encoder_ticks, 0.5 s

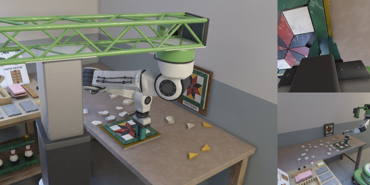R joints -132 83 121 109 -71 -64 6, 394 351 33, 0 1 -100, 18 -98 -1, 26. Torso joints 500. Base. Camera -268 -901 897, 42 82 -40, 90 -44 5
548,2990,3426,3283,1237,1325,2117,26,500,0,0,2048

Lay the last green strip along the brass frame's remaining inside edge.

551,2990,3427,3281,1237,1323,2116,41,500,0,0,2048
